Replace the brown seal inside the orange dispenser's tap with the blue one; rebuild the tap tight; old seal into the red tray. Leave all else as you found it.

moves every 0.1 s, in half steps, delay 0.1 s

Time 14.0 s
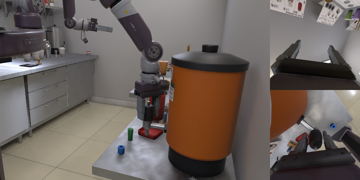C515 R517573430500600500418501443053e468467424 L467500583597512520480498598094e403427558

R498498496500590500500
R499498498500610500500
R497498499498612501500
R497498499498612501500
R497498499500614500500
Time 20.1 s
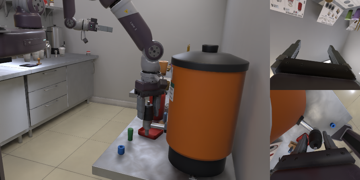C515 R517573430500600500411500454053e468467423 L467500583597512520480498598094e403427558

R498498496500614500500
R499498498500614500500
R497498499500614500500
R497498499501612502500
R497498499501612502500
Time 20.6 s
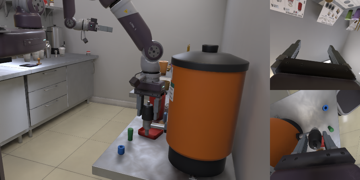C515 R517573430501600500415500553053e468467423 L467500583597512520480498598094e403427558

R499498498498614501500
R499498498498614501500
R499498498500614500500
R496498497500614500500
R496498497500614500500
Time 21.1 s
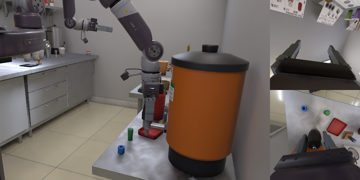C515 R517573430500600500504500600053e468467423 L467500583597512520480498598094e403427558

R499498498500612500500
R499500498500614500500
R497500499500614500500
R497498499500614500500
R499498498500614500500
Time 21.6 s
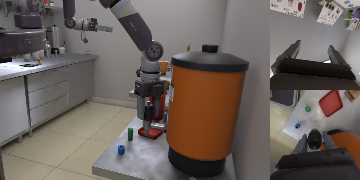C515 R517573430500600500588500547053e468467423 L467500583597512520480498598094e403427558

R499498498500612500500
R497498499500612500500
R497498499500612500500
R498498496500606500500
R498498496500568500500
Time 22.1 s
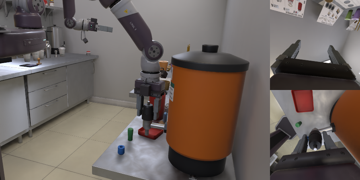C515 R517573430500600500585500447053e468467423 L467500583597512520480498598094e403427558

R499498498500526500500
hold
R497498499500498500460
R497498499500498500460
R497498499500500500460
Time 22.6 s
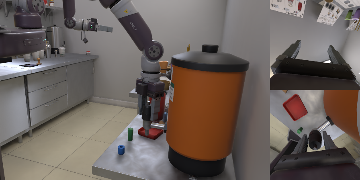C515 R517573430500600500566500425042e468467423 L467500583597512520480498598094e403427558

R497498499500500500490
R497498499500492500490
R497498499500454500490
R497498499500412500500
R497498499502390499500
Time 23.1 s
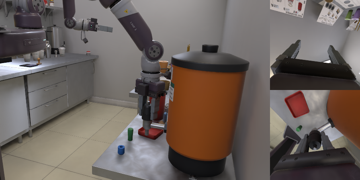C515 R517573430500600500581500441041e468467423 L467500583597512520480498598094e403427558

R497498499502386499500
R499498498502386499500
R499498498502386499500
R499498498502388499500
R499498498502386499500
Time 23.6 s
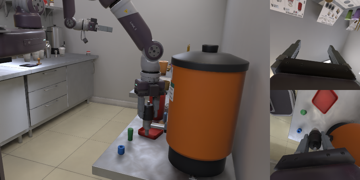C515 R517573430500600500592500540041e468467424 L466500583597511520480498598094e403427558

R499498498502386499500
R499498498502386499500
R502498499502386499500
R502498499503386501500
R502498499503388501500
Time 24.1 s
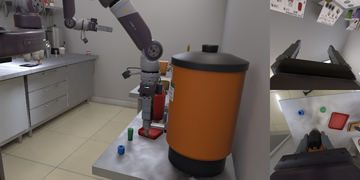C515 R517573429500600499511501599041e468467424 L466500583597511520480498598094e403427558

R500498500504388500500
R501498502504386500500
R501498502504386500500
R501498502504386500500
R501498502503386501500
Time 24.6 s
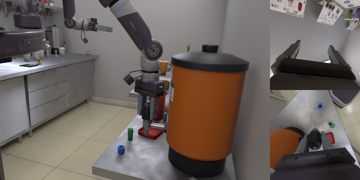C515 R517572429501600499420501559041e468466424 L467500583597511520480498598094e403427558

R499498503503388501500
R499498503503388501500
R499498503503386501500
R499498503503394501511
R499498503501434502500
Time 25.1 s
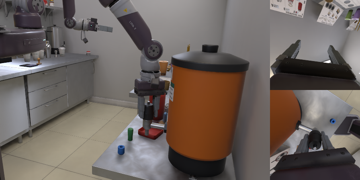C515 R517572429501600500408501461041e467466423 L467500583597512520480498598094e403427558

R496500502501476502500
hold
R496498497503508501500
R498498496500546500500
R498498496500588500500
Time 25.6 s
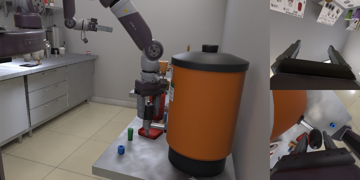C515 R517572430500600501415500448052e468467423 L467500583597512520480498598094e403427558

R497498499500610500500
R497498499500614500500
R497500499499614503500
R498498496501614502500e507498501 Le501500497
R498498496500614500500
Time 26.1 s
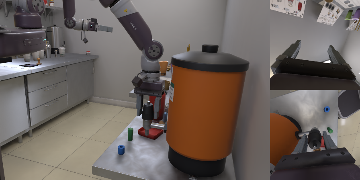C515 R517572430500600500410500544052e468467423 L467500583597512520480498598094e403427558

R499498498500614500500
R497500499498614501500
R497498499498614501500
R499498498500614500500
R499498498500612500500
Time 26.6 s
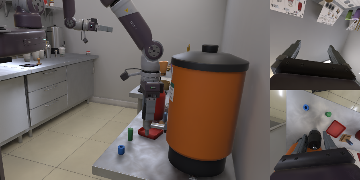C515 R517572430500600500493500600052e468466424 L467500583597512520480498598094e403427558

R499498498500614500500
R497498499500614500500
R497498499500614500500
R497498499500614500500
R499498498500612500500
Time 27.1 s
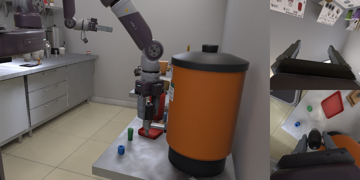C515 R517572430500600500583500556052e468466424 L467500583597512520480498598094e403427558

R498498496500614500500
R498498496500614500500
R497498499500614500500
R497500499500614500500
R499500498500604500500
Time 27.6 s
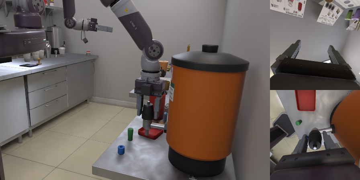C515 R517572430500600501590500456052e468466423 L467500583597512520480498598094e403427558

R498498496500566500500
R496498497500524500500
R497498499
R499498498500500500460
R499498498500500500460
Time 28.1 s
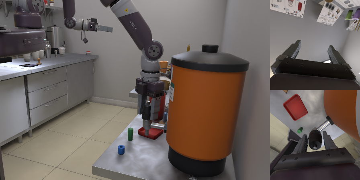C515 R517572430500600501565500424052e468466423 L467500583597512520480498598094e403427558

R497498499500500500460
R497498499500498500490
R497498499500498500490
R497498499500500500490
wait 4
R497498499500454500500
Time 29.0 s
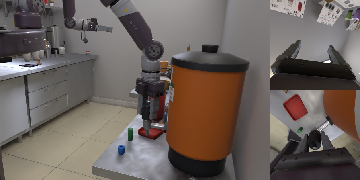C515 R517572430500600501566500425042e468466423 L467500583597512520480498598094e403427558

R497498499500408500500
R497498499500388500500
R497498499502386499500
R499498498502386499500
R499498498502388499500
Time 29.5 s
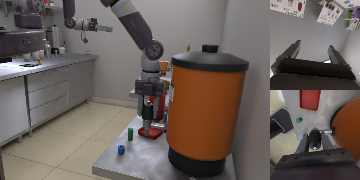C515 R517572430500600500599500489042e468466423 L467500583597512520480498598094e403427558

R499498498502386499500
R499498498502386499500
R499498498502386499500
R500498500502386499500
R500498500502386499500
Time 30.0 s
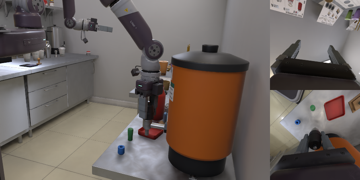C515 R517572430499600500559501580042e468466424 L467500583597512520480498598094e403427558

R500498500504388498500
R500498500504388498500
R500498500504386498500
R500498500504386498500
R501498502504386500500
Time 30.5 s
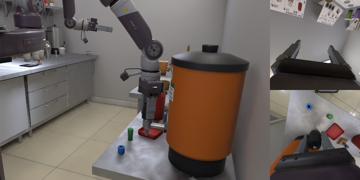C515 R517572429500600499460501592042e468466424 L467500583597512520480498598094e403427558

R501498502503386501500
R501498502503388501500
R499498503503386501500
R499498503503386501500
R499498503503386501500
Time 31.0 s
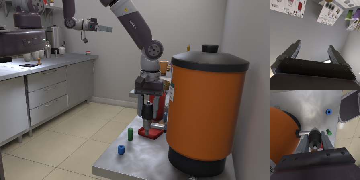C515 R517572429500600499401500511042e468466423 L467500583597511520480498598094e403427558

R499498503503394501511
R499498503503434501500
R498498501503474501500
R497498499500496500500
R496498497500508500500
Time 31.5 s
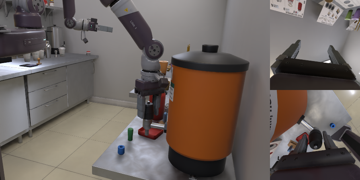C515 R517572430500600500418500443053e468466423 L467500583597512520480498598094e403427558

R496498497500546500500
R498498496500588500500
R499498498500608500500
R499498498500610500500
R497498499500610500500
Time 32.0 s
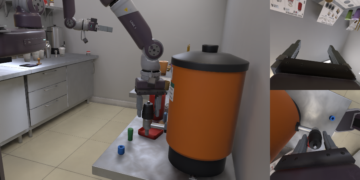C515 R517572430500600500400500492053e468466423 L467500583597512520480498598094e403427558

R497500499500612500500
R497500499501612502500
R496498497499610503500
R498498496498610501500
R499498498500612500500
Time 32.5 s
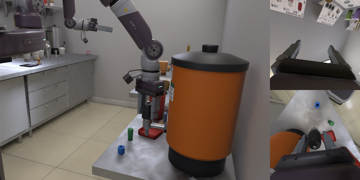C515 R517572430500600500441500581053e468466423 L467500583597512520480498598094e403427558

R499498498500610500500
R499498498500610500500
R497498499500612500500
R497498499500612500500
R497498499500612500500
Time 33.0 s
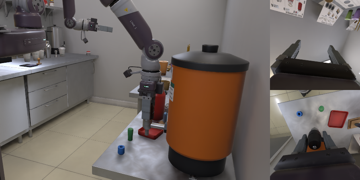C515 R517572430500600500538500592053e468466423 L467500583597512520480498598094e403427558

R499500498500610500500
R499498498500610500500
R498498496500610500500
R496498497500610500500
R497498499500604500500
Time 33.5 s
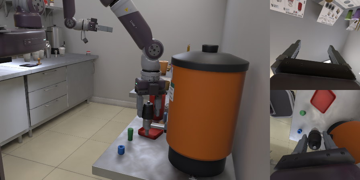C515 R517572430500600500599500516053e468466423 L467500583597512520480498598094e403427558

R499498498500566500500
R499498498500524500500
hold
R497498499500500500460
R497498499500500500460
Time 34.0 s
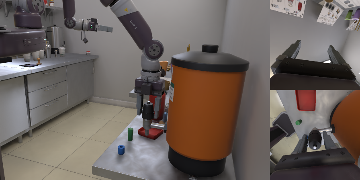C515 R517572430500600500594500466053e468466423 L467500583597512520480498598094e403427558

R499500498500498500460
R499500498500498500490
R499498498500492500490
R499498498500456500490
R499498498502414499500
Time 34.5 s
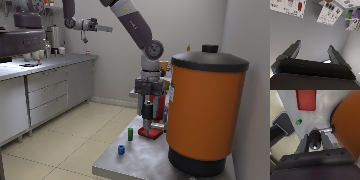C515 R517572430500600500595500469042e468466423 L466500583597511520480498598094e403427558

R499498498502392499500
R499498498502388499500
R499498498502388499500
R499496498502388499500
R499496498502388499500
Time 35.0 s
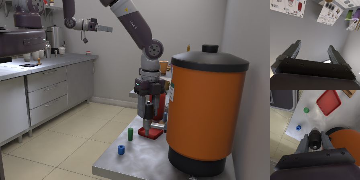C515 R517572430500600500583500556042e468466423 L466500583597511520480498598094e403427558

R501496497502388499500
R502496499502390499500
R502496499504388498500
R502496499504388498500
R502496499504390498500
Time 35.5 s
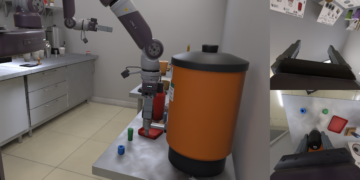C515 R517572429499600499496500600042e468466423 L466500583597511520480498598094e403427558

R501494502504390498500
R501494502504388498500
R501494502504388500500
R501494502503388501500
R501494502503390501500
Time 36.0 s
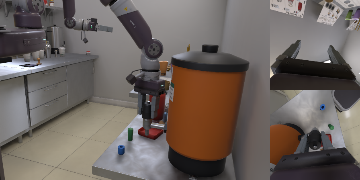C515 R517571429500600500413500549042e467465423 L467500583597512520480498598094e403427558

R499494503503390501500
R499494503503390501500
R499492503503396501500
R498494501502434499500
R498496501502474499500
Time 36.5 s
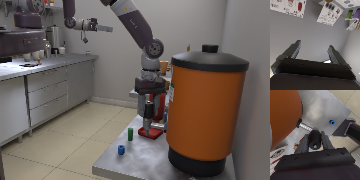C515 R517571429500600500412500453042e468465423 L467500583597512520480498598094e403427558

hold
hold
R499486498500510500500
R497472499500526500500
R497466499500558500500
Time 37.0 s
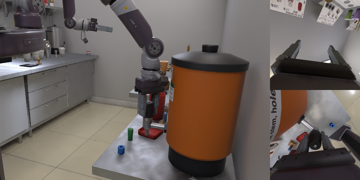C515 R517570430500600501416500445042e467464423 L467500583597512520480498598094e403427558

R496470497498588501500
R498472496498602501500
R499472498500606500500
R497472499501606502500
R497470499501608502500
